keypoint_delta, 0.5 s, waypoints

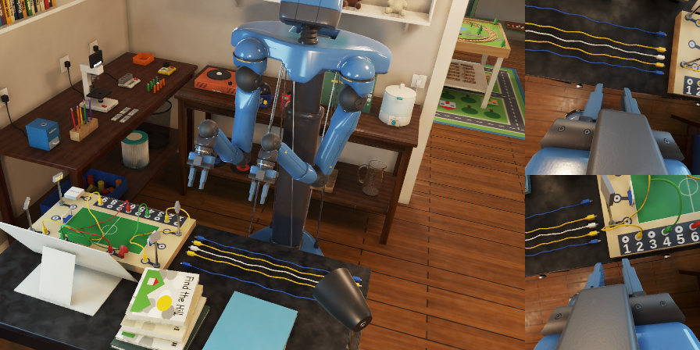R -172 1133 1628, -15 85 -51, -96 0 28, 35. L 67 1133 1558, -18 83 -52, -96 -2 29, 35. Base. Camera 1306, 4 55 84, 100 -8 0

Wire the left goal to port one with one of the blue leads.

R499500501500500499500501499 L498500501501501500501501500 B499569501
